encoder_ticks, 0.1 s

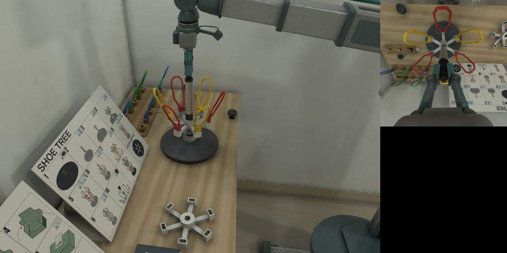R joints 5 97 142 143 0 -97 -8, 786 -67 325, 0 0 -100, -5 100 0, 15. Torso joints 705. Base. Camera 652 834 749, 12 -80 -59, -99 -14 -1
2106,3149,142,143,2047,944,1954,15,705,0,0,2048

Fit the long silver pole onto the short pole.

2106,3145,142,143,2047,948,1965,0,705,0,0,2048
